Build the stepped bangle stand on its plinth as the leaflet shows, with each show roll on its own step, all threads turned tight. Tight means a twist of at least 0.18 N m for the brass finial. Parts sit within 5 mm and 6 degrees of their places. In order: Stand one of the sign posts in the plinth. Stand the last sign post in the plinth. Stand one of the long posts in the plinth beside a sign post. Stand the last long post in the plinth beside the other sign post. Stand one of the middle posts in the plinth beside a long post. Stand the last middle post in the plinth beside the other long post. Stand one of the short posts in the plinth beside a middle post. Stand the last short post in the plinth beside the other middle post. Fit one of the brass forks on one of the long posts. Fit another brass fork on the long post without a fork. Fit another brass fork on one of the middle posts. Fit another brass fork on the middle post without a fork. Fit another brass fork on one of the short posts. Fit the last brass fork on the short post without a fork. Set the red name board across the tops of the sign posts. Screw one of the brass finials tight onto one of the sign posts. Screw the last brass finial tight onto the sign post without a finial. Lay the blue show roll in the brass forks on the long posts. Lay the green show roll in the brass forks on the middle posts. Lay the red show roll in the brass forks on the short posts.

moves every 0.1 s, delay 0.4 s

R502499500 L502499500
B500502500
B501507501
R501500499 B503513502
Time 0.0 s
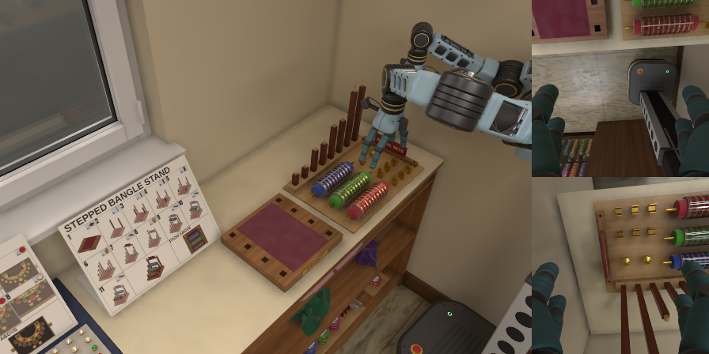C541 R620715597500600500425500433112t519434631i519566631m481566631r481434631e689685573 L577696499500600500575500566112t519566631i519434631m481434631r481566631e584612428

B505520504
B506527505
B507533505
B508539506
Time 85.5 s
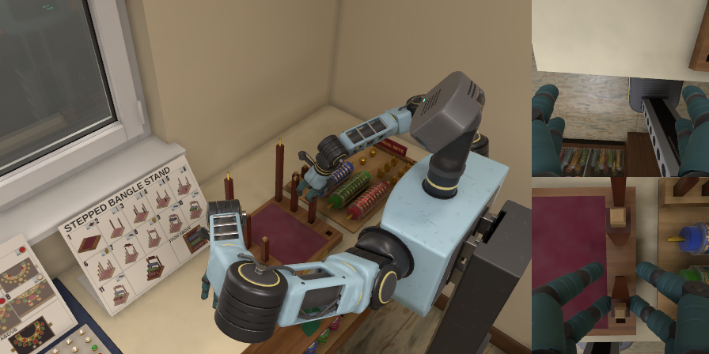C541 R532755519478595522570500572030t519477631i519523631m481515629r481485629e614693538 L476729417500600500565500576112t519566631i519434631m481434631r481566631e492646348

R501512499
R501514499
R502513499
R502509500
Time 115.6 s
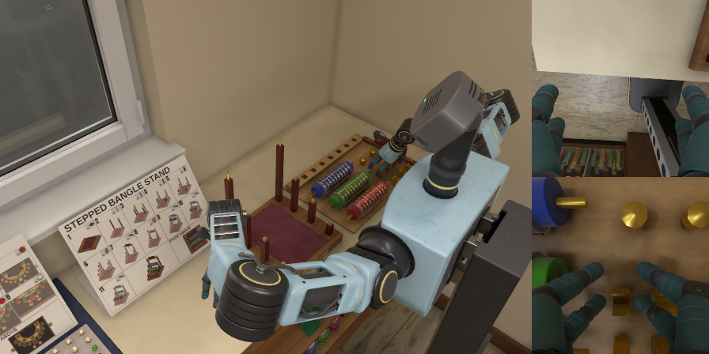C541 R602781581473593525569500572030t519477631i519523631m481523631r481477631e661682526 L477729418500600500565500576112t519566631i519434631m481434631r481566631e492646348

Rm500488496r500512496
Rm500488496r500512496
Rm500488496r500512496
Rm500488495r500512495
hold
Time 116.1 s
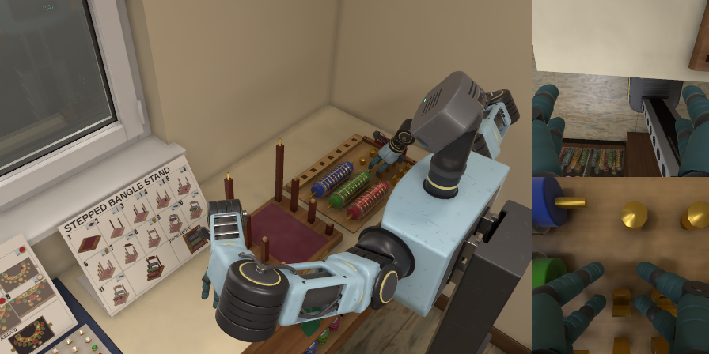C541 R602782581473593526569500572030t519477631i519523631m481522631r481478631e661682526 L477729418500600500565500576112t519566631i519434631m481434631r481566631e492646348

Rm500489495r500511495
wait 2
R500492499
R500484499
R500473499
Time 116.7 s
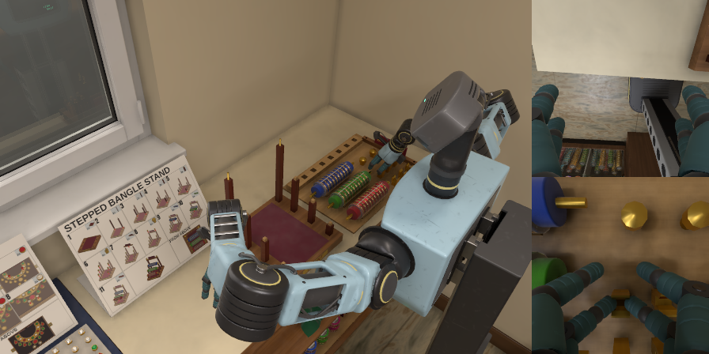C541 R602782581473593526569500572030t519477631i519523631m481512628r481488628e661682526 L477729418500600500565500576112t519566631i519434631m481434631r481566631e492646348

R499466497
R492458494
R484454490
R470455483
R459459477
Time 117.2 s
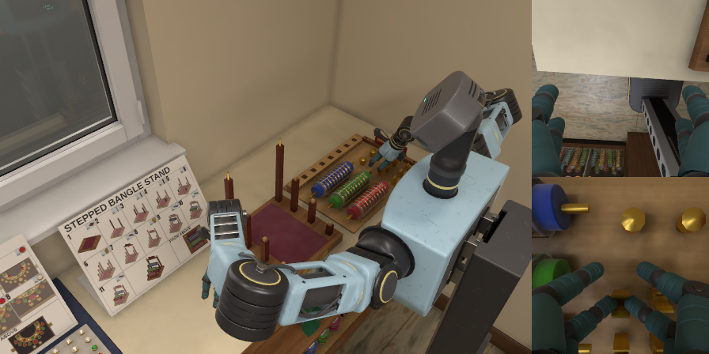C541 R602777581473593526569500572030t519477631i519523631m481512628r481488628e662680525 L477729418500600500565500576112t519566631i519434631m481434631r481566631e492646348

R449465472
R444468470
R442470469
R442471468
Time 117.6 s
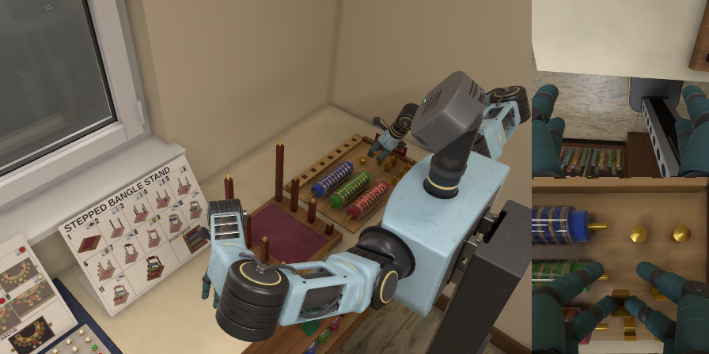C541 R597763579473593526569500572030t519477631i519523631m481512628r481488628e666676522 L477729418500600500565500576112t519566631i519434631m481434631r481566631e492645348

R442472468
R442472467
R442472468e456511521
R443472467e452510519
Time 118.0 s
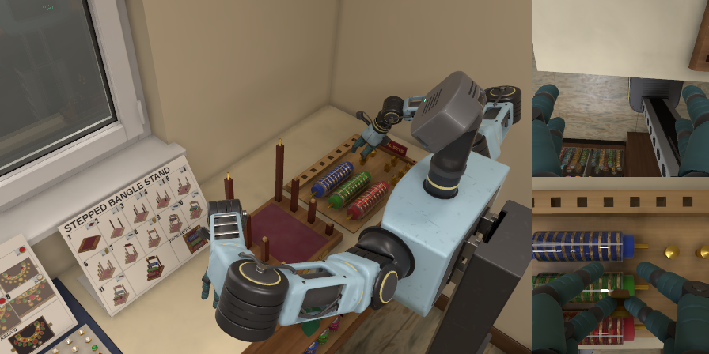C541 R579752570473593526569499572030t519477631i519523631m481512628r481488628e661679526 L476729418500600500565500576112t519566631i519434631m481434631r481566631e492645348

R443472467e448509517
R443474466e442508514
R444478463e439507510
R445482459500500501500e439505506
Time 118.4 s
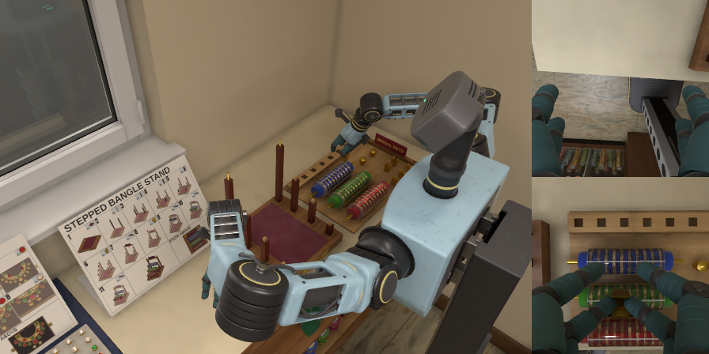C541 R559743559473593526569500572030t519477631i519523631m481512628r481488628e649684533 L476729418500600500565500576112t519566631i519434631m481434631r481566631e492646348

R447488454e438506501
R449494450e439504497
R451497447e438504492
R452499447
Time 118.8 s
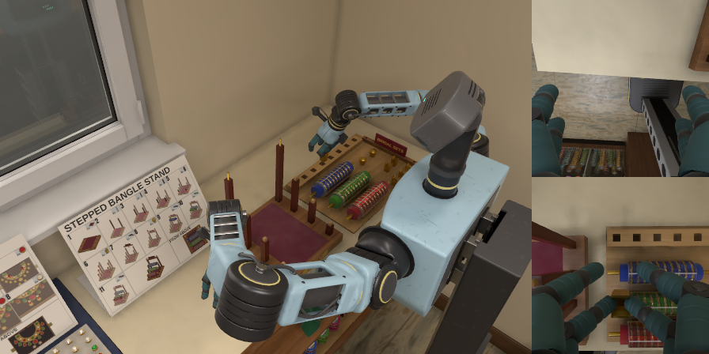C541 R540734549474593526569499572030t519477631i519523631m481512628r481488628e631686538 L476729418500600500565500576112t519566631i519434631m481434631r481566631e492645348

R453499447
R453499447
R453499447
R453499447
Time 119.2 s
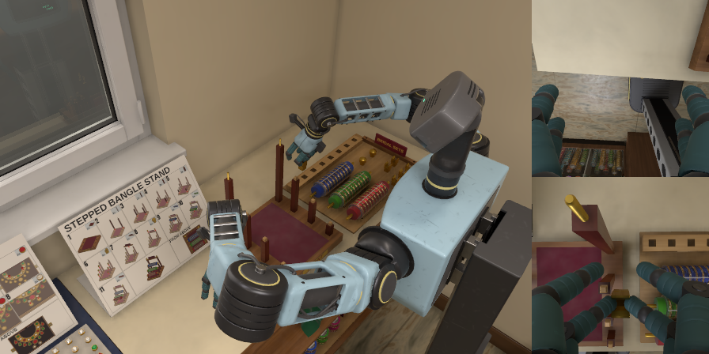C541 R522732533473593526570500572030t519477631i519523631m481512628r481488628e610688538 L476729418500600500565500576112t519566631i519434631m481434631r481566631e492646348

R454500449
R457502452
R463503458
R469505465
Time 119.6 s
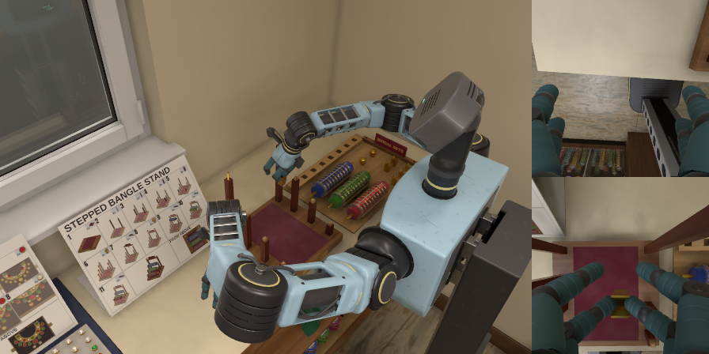C541 R505732516474593526570500572030t519477631i519523631m481512628r481488628e589689531 L476729417500600500565500576112t519566631i519434631m481434631r481566631e493646348

R477505474
R484505482
R492503490
R497501495
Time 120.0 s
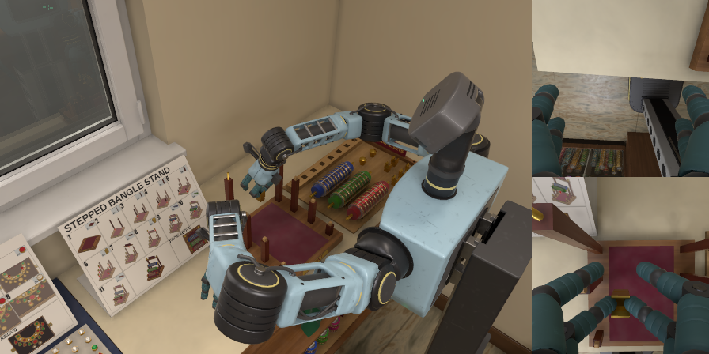C541 R489732499474593526570499572030t519477631i519523631m481512628r481488628e572688519 L476729417500600500565500576112t519566631i519434631m481434631r481566631e493646348

hold
hold
hold
hold
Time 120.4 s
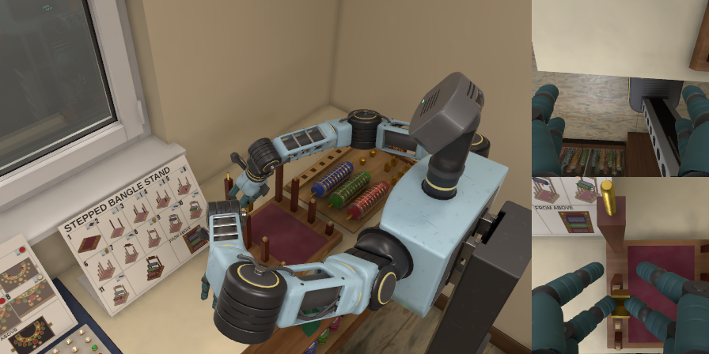C541 R482734492473593526570500572030t519477631i519523631m481512628r481488628e566688512 L476729417500600500565500576112t519566631i519434631m481434631r481566631e493646348

hold
R503500501
R504500502
hold
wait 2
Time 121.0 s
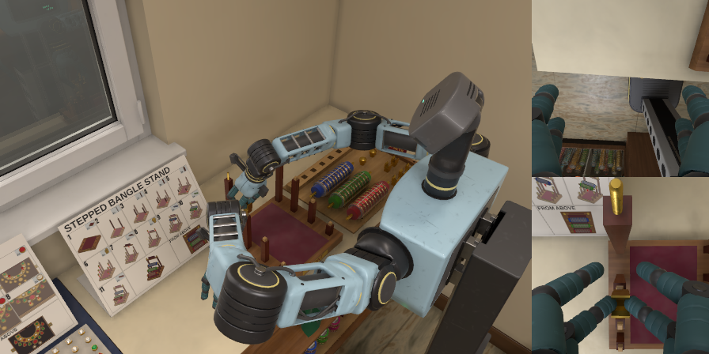C541 R482734491473593526569500572030t519477631i519523631m481512628r481488628e565688511 L476729417500600500565500576112t519566631i519434631m481434631r481566631e493646348

hold
R498501500
R496504500
R496505500
R498505500
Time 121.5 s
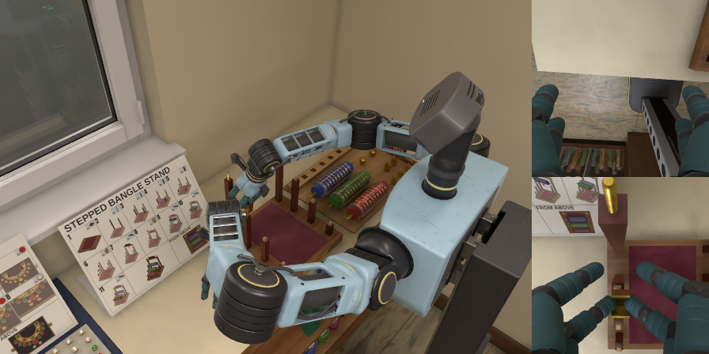C541 R482734492473593526569500572030t519477631i519523631m481512628r481488628e566688512 L476729417500600500565500576112t519566631i519434631m481434631r481566631e493646348

R501505500
R502507500
R502509500
R502509500
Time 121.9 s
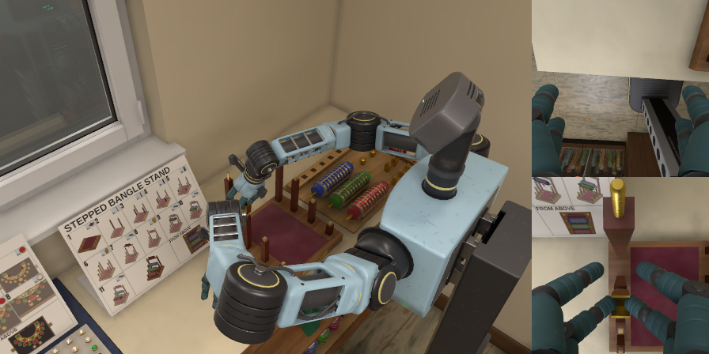C541 R480736492473593526569500572030t519477631i519523631m481512628r481488628e565688511 L476729417500600500565500576112t519566631i519434631m481434631r481566631e493646348

R502507500
hold
hold
hold
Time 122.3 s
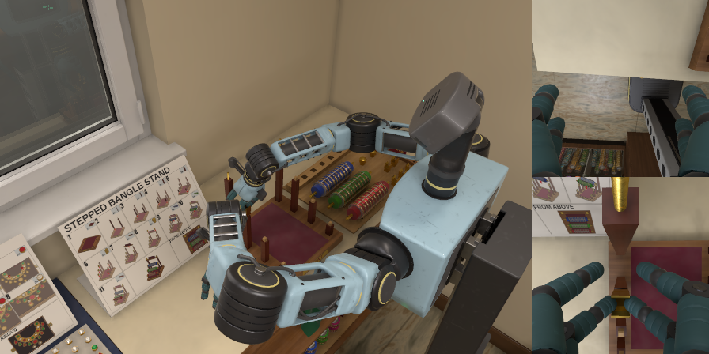C541 R480739492473593526569500572030t519477631i519523631m481512628r481488628e565689510 L476729417500600500565500576112t519566631i519434631m481434631r481566631e493646348

Rm500505499r500495499
R501500501
hold
Rm500505498r500495498
Rm500509501r500491501
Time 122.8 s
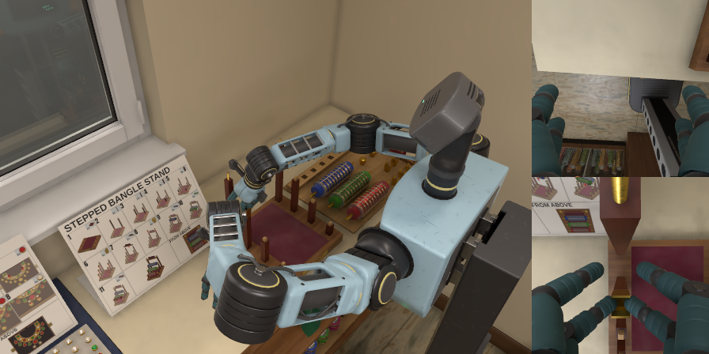C541 R481740492473593526569500572030t519477631i519523631m481512628r481489628e565690510 L476729417500600500565500576112t519566631i519434631m481434631r481566631e493646348

Rm500506503r500493503
Rm500501502r500498502
Rm500499502r500500502
Rm500500502r500500502
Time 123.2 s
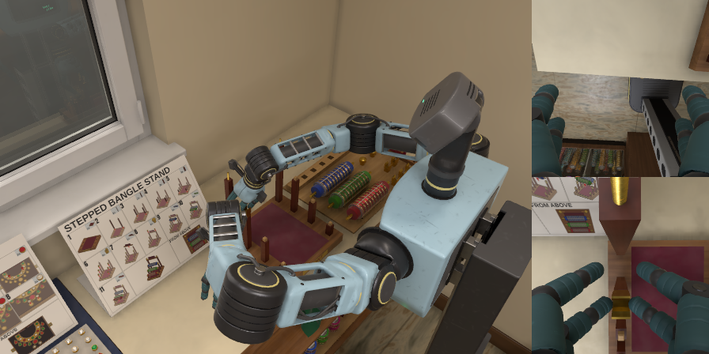C541 R480740492473593526569500572030t519477631i519523631m481517627r481484627e565690510 L476729417500600500565500576112t519566631i519434631m481434631r481566631e493646348

hold
hold
hold
R504488498
R508477497
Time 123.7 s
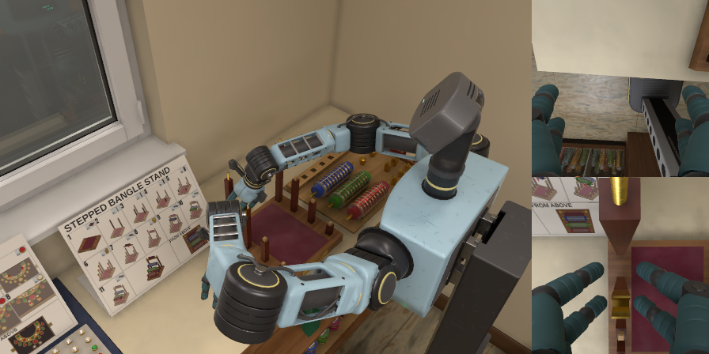C541 R480740492473593526569500572030t519477631i519523631m481522630r481478630e565690510 L476729417500600500565500576112t519566631i519434631m481434631r481566631e493646348

R518471505
R530473517
R540482532
R547491543
R551497550e549506540
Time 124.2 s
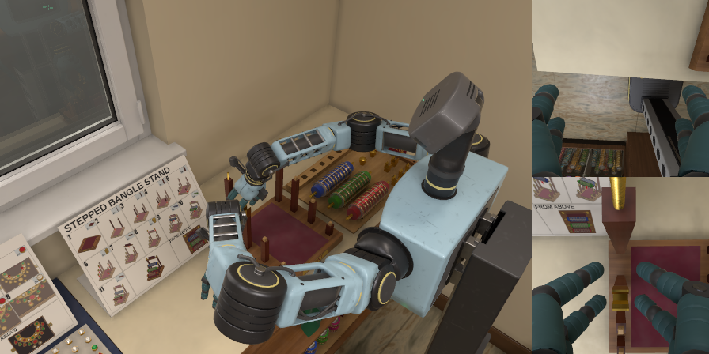C541 R482736491473593526569500572030t519477631i519523631m481522631r481478631e565689511 L476729417500600500565500576112t519566631i519434631m481434631r481566631e493646348

R552499552
R552500552
R552500551
R552500551
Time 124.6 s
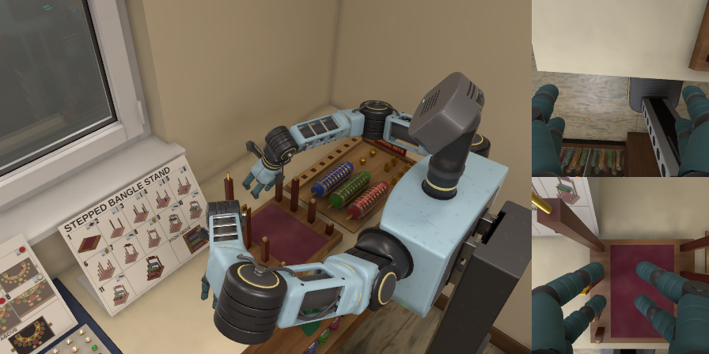C541 R494730502472592526569501572030t519477631i519523631m481522631r481478631e575687522 L476729417500600500565500576112t519566631i519434631m481434631r481566631e492646348

R552500552
R552501552
R553501552
R554504550
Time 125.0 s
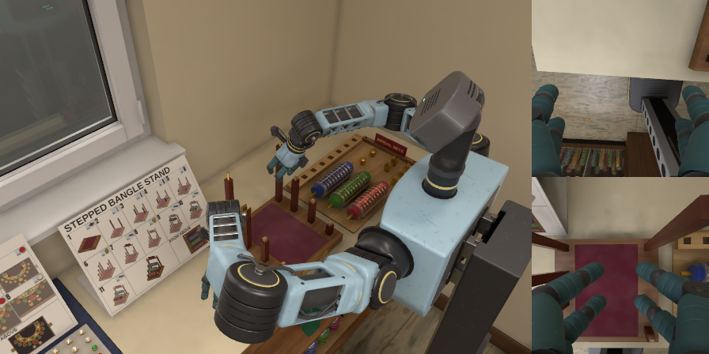C541 R511730519472592526569501572030t519477631i519523631m481522631r481478631e594689534 L476729417500600500565500576112t519566631i519434631m481434631r481566631e492646348

R555508547500501499500
R556514542
R557520538
R558524535500500499500
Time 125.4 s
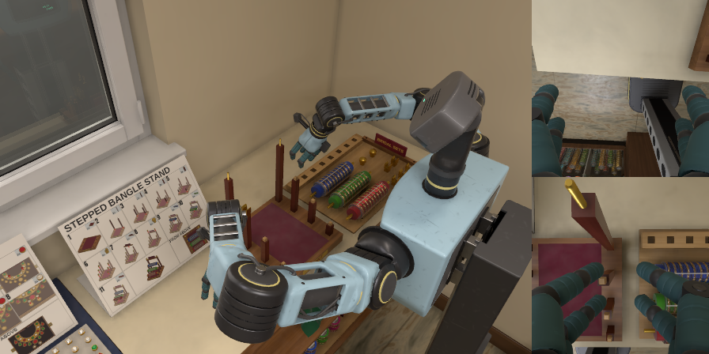C541 R529730536472592526569501572030t519477631i519523631m481522631r481478631e616688539 L476729418500600500565500576112t519566631i519434631m481434631r481566631e492646348

R559527532
R559528531
R558528530
R558528531
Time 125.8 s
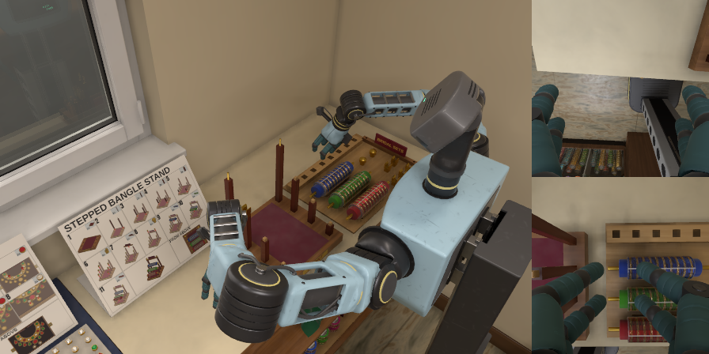C541 R547735550473593526570500572030t519477631i519523631m481522631r481478631e637686537 L476729418500600500565500576112t519566631i519434631m481434631r481566631e492646348

R558528531
R559528531
R559528531
R559528531
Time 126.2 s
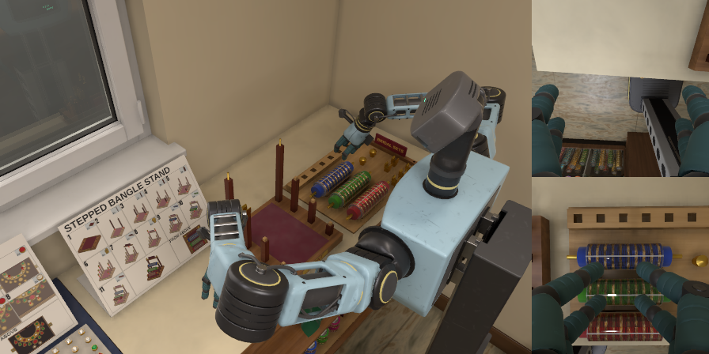C541 R567745561473593526569500572030t519477631i519523631m481522631r481478631e654682531 L477729418500600500565500576112t519566631i519434631m481434631r481566631e492646348

R557528531
R554529530
R549530530
R541529527
